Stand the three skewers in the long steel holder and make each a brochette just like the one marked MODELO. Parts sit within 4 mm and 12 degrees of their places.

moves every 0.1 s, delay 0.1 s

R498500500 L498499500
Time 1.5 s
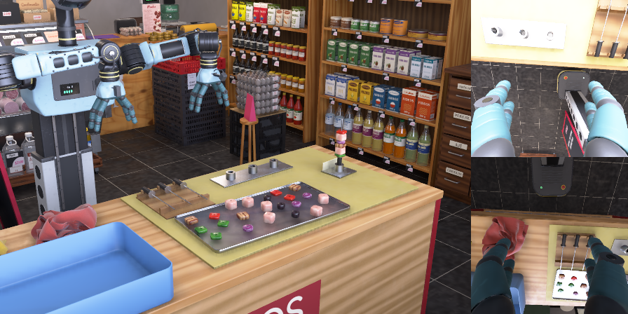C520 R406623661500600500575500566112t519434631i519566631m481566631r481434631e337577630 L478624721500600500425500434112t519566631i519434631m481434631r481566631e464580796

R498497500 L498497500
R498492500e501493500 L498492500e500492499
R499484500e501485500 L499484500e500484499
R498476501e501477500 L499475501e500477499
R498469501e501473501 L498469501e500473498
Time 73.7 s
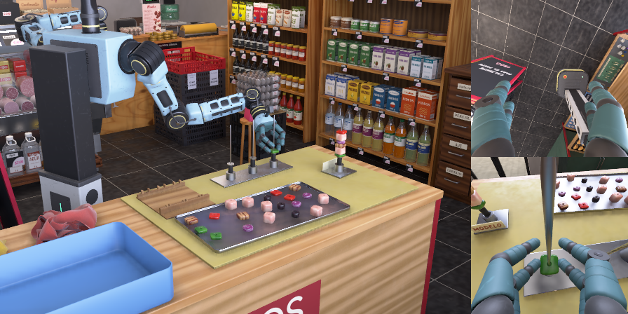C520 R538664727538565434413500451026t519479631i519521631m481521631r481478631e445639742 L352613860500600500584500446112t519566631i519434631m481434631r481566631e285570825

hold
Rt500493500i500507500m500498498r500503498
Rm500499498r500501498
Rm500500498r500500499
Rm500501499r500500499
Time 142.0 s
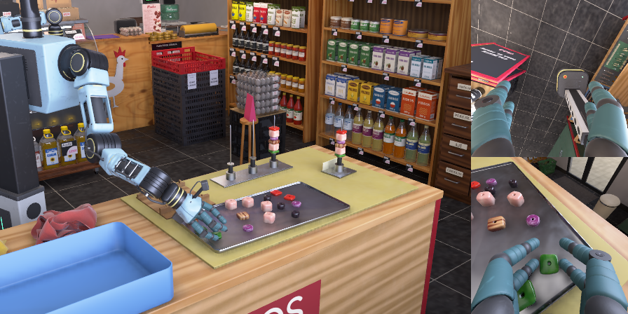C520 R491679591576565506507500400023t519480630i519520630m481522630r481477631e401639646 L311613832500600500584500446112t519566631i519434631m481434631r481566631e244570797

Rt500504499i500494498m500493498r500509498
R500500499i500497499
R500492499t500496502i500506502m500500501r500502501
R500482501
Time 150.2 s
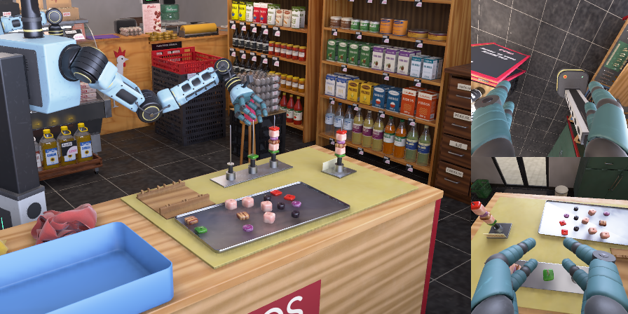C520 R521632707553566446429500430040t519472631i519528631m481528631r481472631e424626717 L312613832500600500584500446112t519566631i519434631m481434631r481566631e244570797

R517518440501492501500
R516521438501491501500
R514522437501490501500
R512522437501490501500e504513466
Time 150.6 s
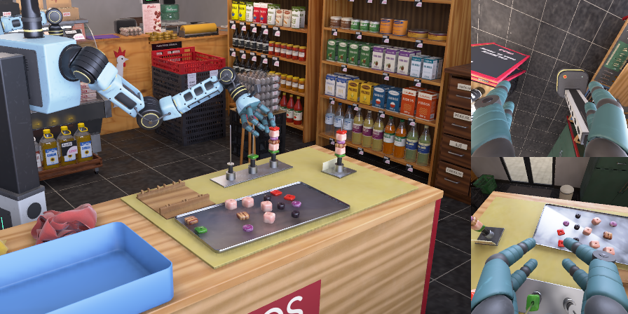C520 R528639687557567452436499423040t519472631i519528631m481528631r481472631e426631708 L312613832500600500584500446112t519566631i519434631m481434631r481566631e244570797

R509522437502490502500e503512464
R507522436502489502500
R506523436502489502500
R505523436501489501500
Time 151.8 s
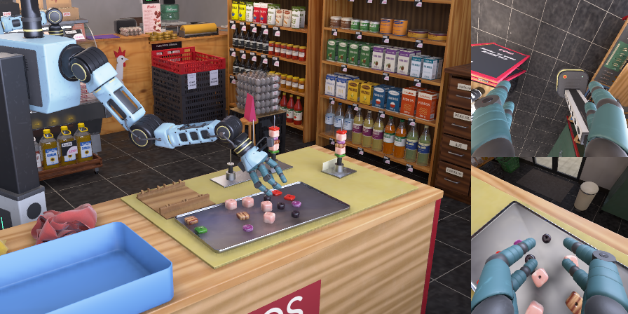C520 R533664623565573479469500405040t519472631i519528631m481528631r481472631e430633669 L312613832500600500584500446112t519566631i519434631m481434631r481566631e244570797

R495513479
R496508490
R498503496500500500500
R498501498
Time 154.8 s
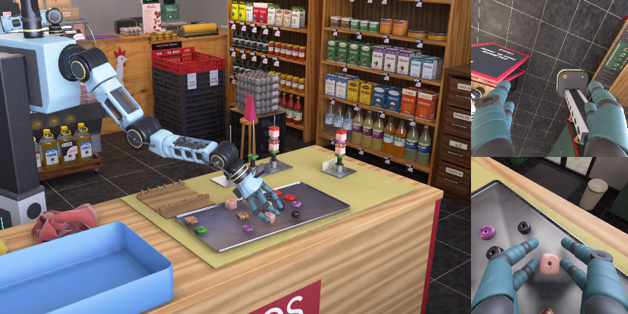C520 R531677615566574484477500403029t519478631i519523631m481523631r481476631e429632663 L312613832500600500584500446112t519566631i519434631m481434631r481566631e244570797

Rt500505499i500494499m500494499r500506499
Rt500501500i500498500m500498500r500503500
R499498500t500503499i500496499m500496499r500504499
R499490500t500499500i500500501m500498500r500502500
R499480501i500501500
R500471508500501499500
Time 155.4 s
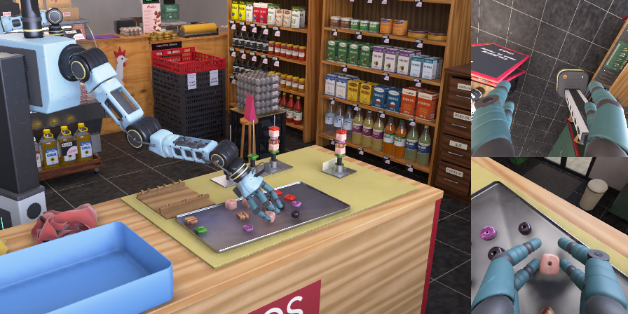C520 R531675615566574484477500403024t519480631i519520631m481522631r481477631e429632664 L312613832500600500584500446112t519566631i519434631m481434631r481566631e244570797

R501467518500503499500r500503500e498505511
R501466533500505500500t500499500m500497500
R502467546500506500500r500504500
R501468554500508500500
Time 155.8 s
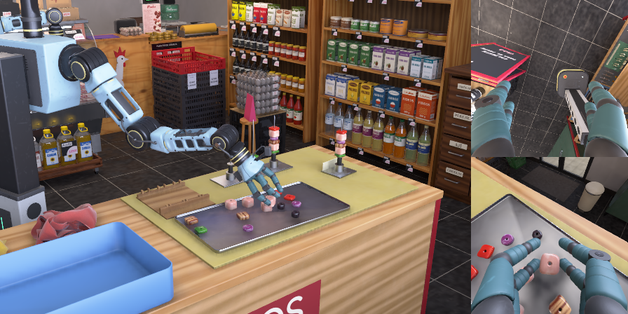C520 R531663625565574481472499404026t519479631i519521631m481522632r481478631e428635670 L312613832500600500584500446112t519566631i519434631m481434631r481566631e244570797

R501469557501508500500m500496499
R499470558501509500500
R498471558501510500500r500504499
R497471558500510500500
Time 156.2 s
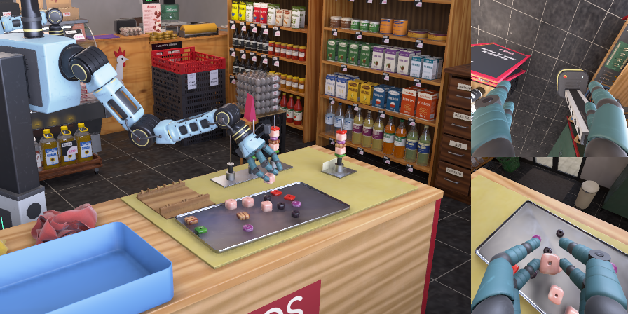C520 R531653645562574474462500407026t519479631i519521631m481522632r481478632e428636683 L312613832500600500584500446112t519566631i519434631m481434631r481566631e244570797

R496471559500511500500m500495499
R495471559500511500500r500505499e502494533
R495472559500511500500
R494472558500511500500r500505498
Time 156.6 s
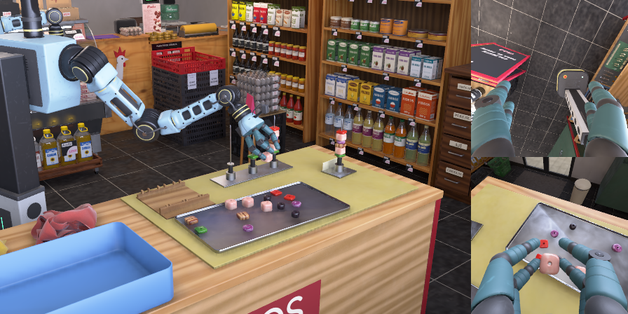C520 R529643665559574466450500413026t519479631i519521631m481522632r481478632e428634695 L312613832500600500584500446112t519566631i519434631m481434631r481566631e244570797

R492472558500511500500
R491472558501510500500m500495498
R490472558500510500500
R489473558500509500500m500494498
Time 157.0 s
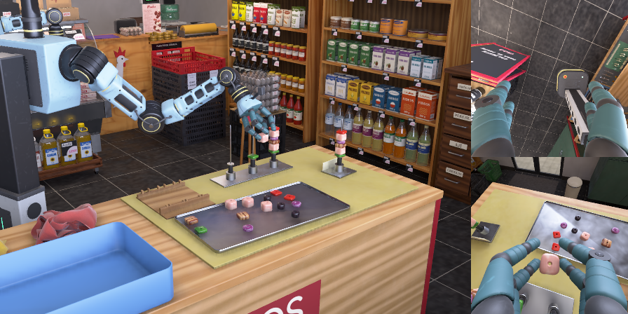C520 R526634686554574459440500420027t519479631i519521631m481522631r481478631e429629706 L312613832500600500584500446112t519566631i519434631m481434631r481566631e244570797

R488474557500509500500r500506498
R487476554500507500500
R487479549501506500500
R489486537500504500500r500506499
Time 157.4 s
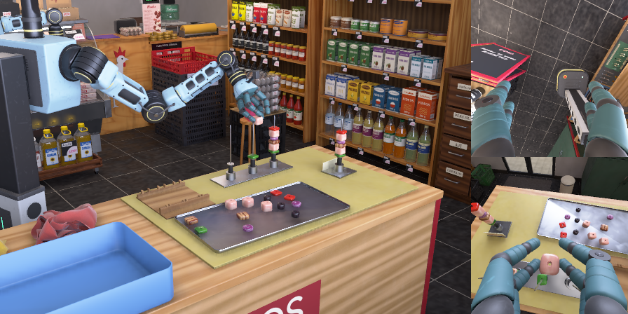C520 R522625705550573454432500426027t519479631i519521631m481522631r481478631e429622716 L312613832500600500584500446112t519566631i519434631m481434631r481566631e244570797

R492494525500503500500
R496499513m500494499
R498500506
hold
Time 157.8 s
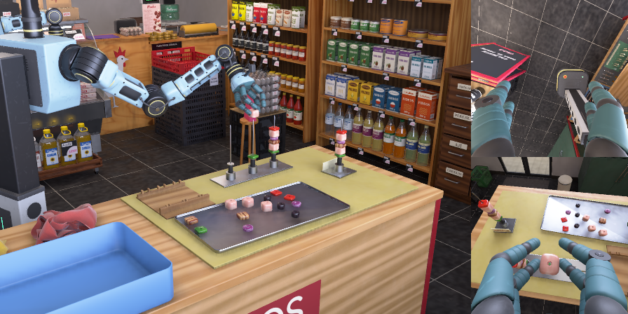C520 R519624712549573452430500428027t519479631i519521631m481522631r481478631e428620719 L312613832500600500584500446112t519566631i519434631m481434631r481566631e244570797

Rr500507498
Rm500493498
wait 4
R500501498
hold
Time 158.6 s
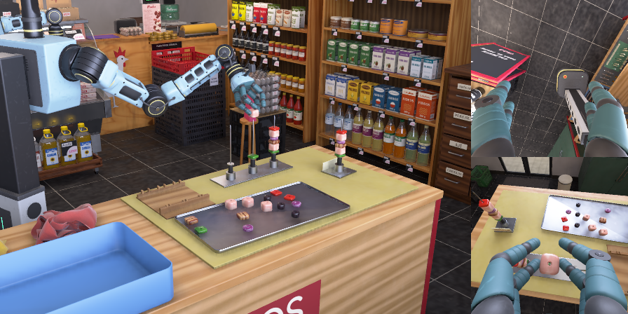C520 R519624712549573452430500428027t519479631i519521631m481522631r481478631e428620719 L312613832500600500584500446112t519566631i519434631m481434631r481566631e244570797

Rm500493498
Rr500508498
R499499498
hold
R499500498m500492498
R499506499
R499511499
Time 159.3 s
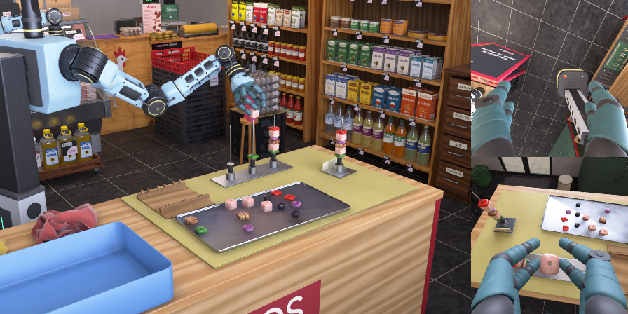C520 R519624712548573452430500428027t519479631i519521631m481521631r481479631e428620719 L312613832500600500584500446112t519566631i519434631m481434631r481566631e244570797

R499516499
R499519499
R499527499
R500536499
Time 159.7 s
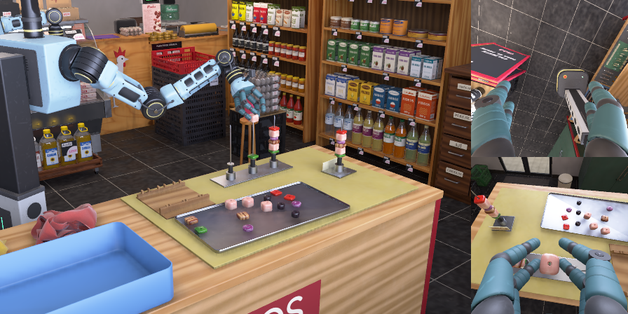C520 R519630712548573452430500428027t519479631i519521631m481521631r481478631e426623718 L312613832500600500584500446112t519566631i519434631m481434631r481566631e244570797

R500547499
R499554499
R499555499r500509498
R499551499501500500500
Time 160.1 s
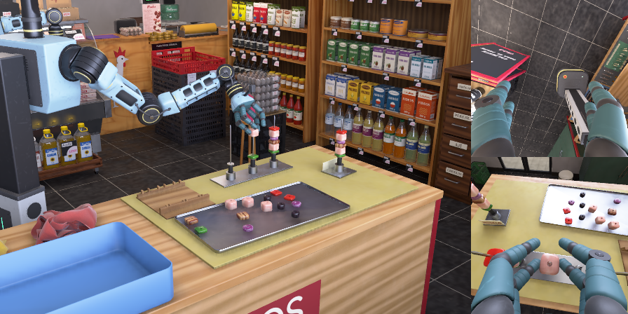C520 R519646712548573452430499428027t519479631i519521631m481521631r481479631e422628715 L312613832500600500584500446112t519566631i519434631m481434631r481566631e244570797

R499540499
R499527499
R499514499
hold
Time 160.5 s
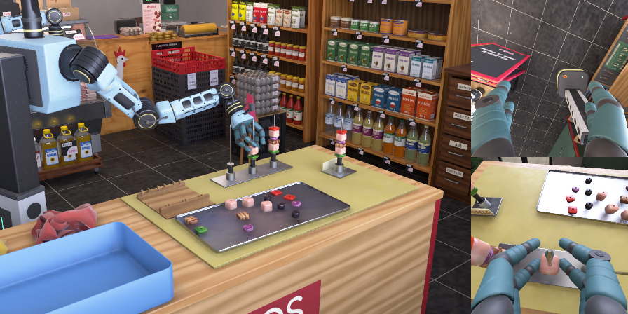C520 R519660712548574453430500428027t519479631i519521631m481521631r481479631e421631714 L312613832500600500584500446112t519566631i519434631m481434631r481566631e244570797

Rm500491497r500508497
hold
hold
Rt500494500i500506500m500499498r500502498
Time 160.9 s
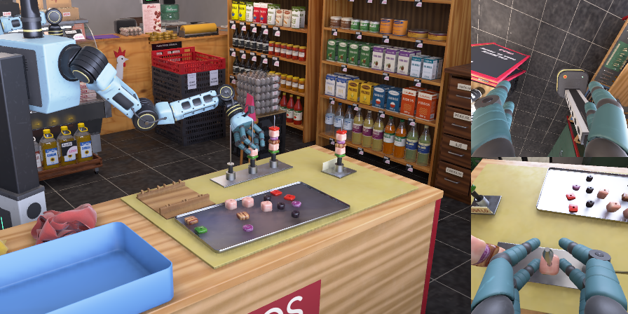C520 R519660712548574453430500428027t519479631i519521631m481521631r481479631e421631714 L311613832500600500584500446112t519566631i519434631m481434631r481566631e244570797

Rt500492500i500508500m500501499r500499498
Rm500503499r500498499
Rm500503500r500497500
R499498499m500504500r500497500
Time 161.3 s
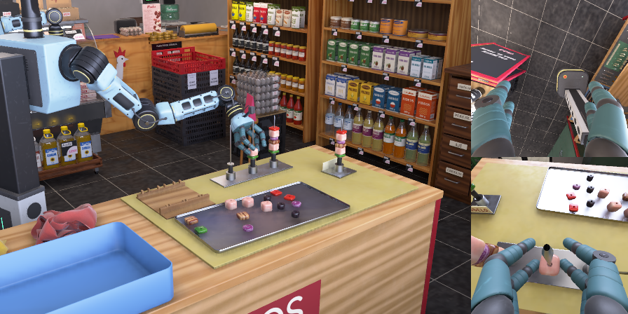C520 R519661712548574453430500428042t519471631i519529631m481524630r481476630e421631714 L312613832500600500584500446112t519566631i519434631m481434631r481566631e244570797

R499489499m500504501r500495501
R499477499m500504501e505496500
R500460499
R500446499
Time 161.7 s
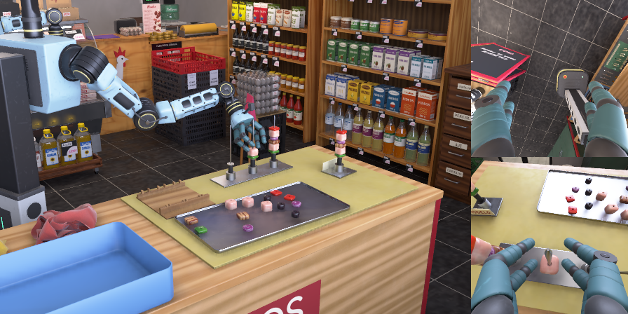C520 R519654712548574453430500428042t519471631i519529631m481528631r481472630e422630714 L312613832500600500584500446112t519566631i519434631m481434631r481566631e244570797

R500438499
R500437497499499500500
R500446490499496500500
R500458480500493500500
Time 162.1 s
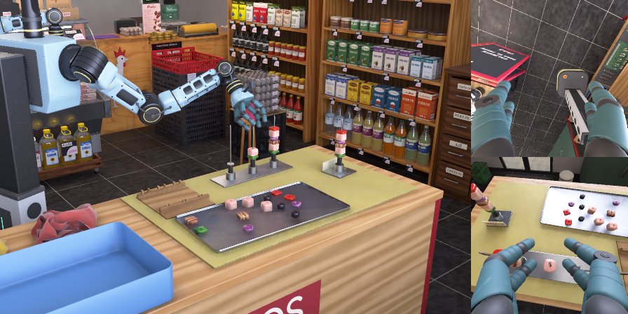C520 R519633711549573453432500427042t519471631i519529631m481529631r481472631e426625717 L312613832500600500584500446112t519566631i519434631m481434631r481566631e244570797

R498476464500488500500
R496491450500484500500
R493504440500481500500
R490512438500478500500
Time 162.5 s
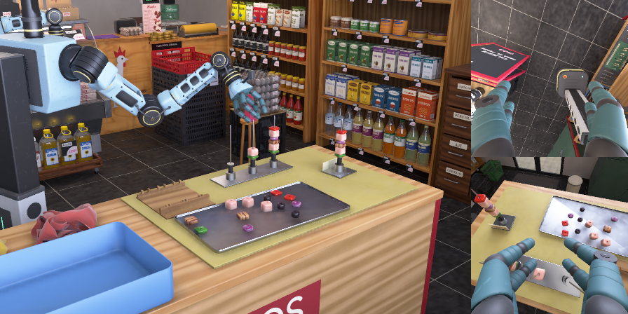C520 R519628697556574463445500416042t519471631i519529631m481529631r481472631e424630711 L312613832500600500584500446112t519566631i519434631m481434631r481566631e244570797

R487516439499477500500
R485518443499477500500e483526465
R484519446499477500500e484523465
R483520449500477500500e484519465
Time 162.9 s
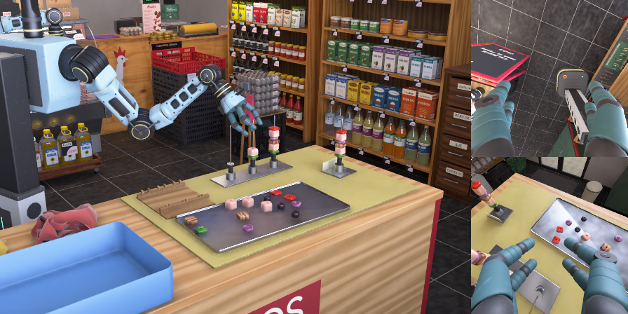C520 R515634677564574480471500404042t519471631i519529631m481529631r481472631e419639699 L312613832500600500584500446112t519566631i519434631m481434631r481566631e244570797

R482520451500476500500
R481520453500476500500
R479521454500476500500
R478521455500477500500
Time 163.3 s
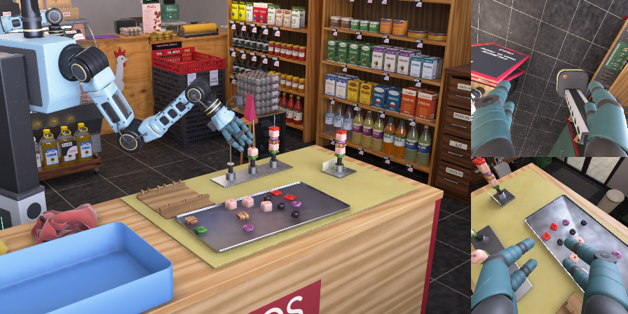C520 R508642661567574500500500400042t519471631i519529631m481529631r481472631e414644688 L312613832500600500584500446112t519566631i519434631m481434631r481566631e244570797

R477521456500477500500
R475521457500476500500
R473521457500476499500
R471522457500476499500
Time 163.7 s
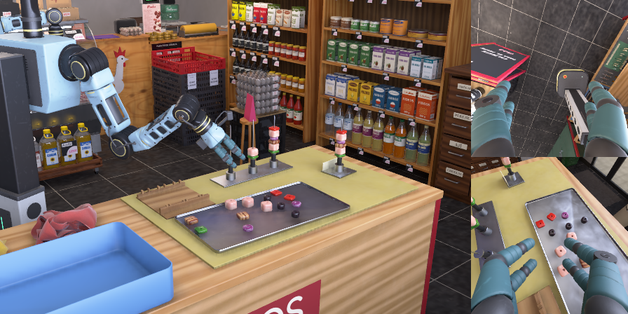C520 R500649646565574519528500404042t519471631i519529631m481529631r481472631e411645676 L312613832500600500584500446112t519566631i519434631m481434631r481566631e244570797

R469523456500477500500
R467524456500477500500
R464525455500477500500
R461526456500477500500e482490453
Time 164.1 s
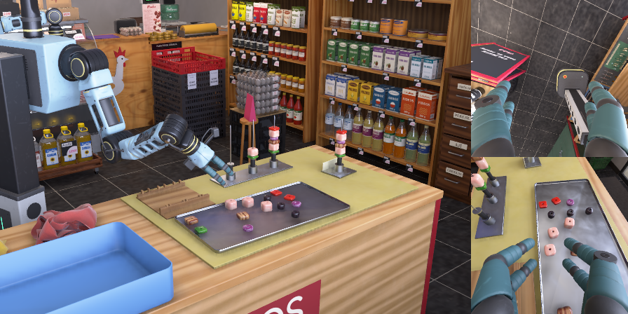C520 R489658632557573537554500416042t519471631i519529631m481529631r481472631e407644662 L312613832500600500584500446112t519566631i519434631m481434631r481566631e244570797

R459527457500478500500e472487448
R459527460500481500500e470485451
R466522469500486500500
R476517480500491500500
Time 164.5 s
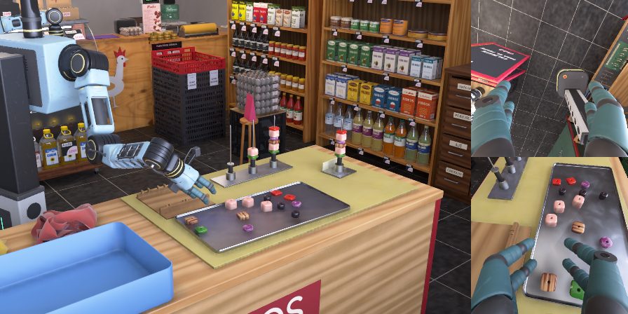C520 R475667618547573550572500431042t519471631i519529631m481529631r481472631e399639646 L312613832500600500584500446112t519566631i519434631m481434631r481566631e244570797

R487511490
R494506496499498501500
hold
hold
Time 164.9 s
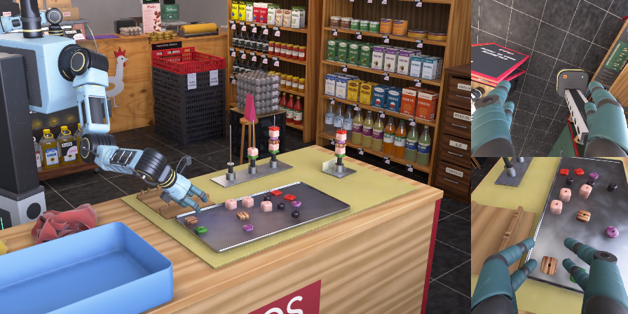C520 R472670616545573551575500434042t519471631i519529631m481529631r481472631e397638644 L312613832500600500584500446112t519566631i519434631m481434631r481566631e244570797

R500500499
hold
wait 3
R499500501
hold
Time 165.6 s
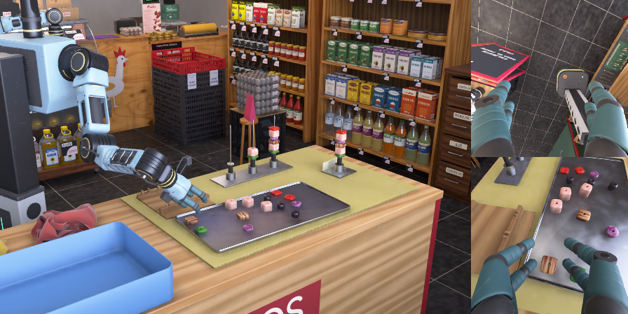C520 R472670615545574551575500434042t519471631i519529631m481529631r481472631e397638644 L312613832500600500584500446112t519566631i519434631m481434631r481566631e244570797

hold
R500500500
hold
hold
R500502500500503500500
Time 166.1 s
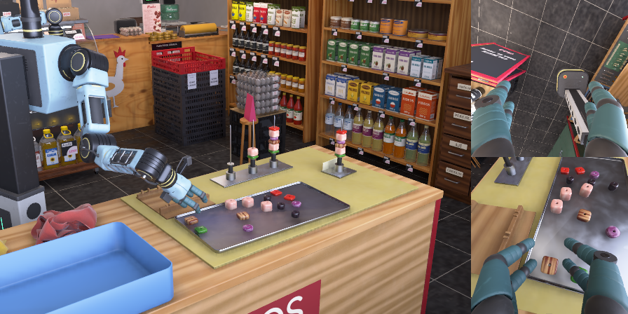C520 R472670616545574551575500434042t519471631i519529631m481529631r481472631e397638644 L312613832500600500584500446112t519566631i519434631m481434631r481566631e244570797

R499506500500505500500
R499516500500507500500
R499523500500506500500
R499525500500505500500
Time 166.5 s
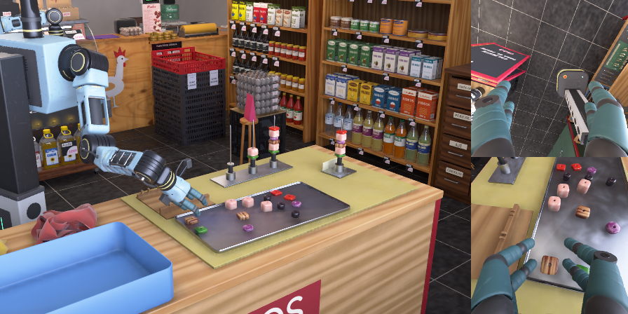C520 R472675616548574548571500429042t519471631i519529631m481529631r481472631e396640647 L312613832500600500584500446112t519566631i519434631m481434631r481566631e244570797

R499520499
R499512499500501500500
hold
hold
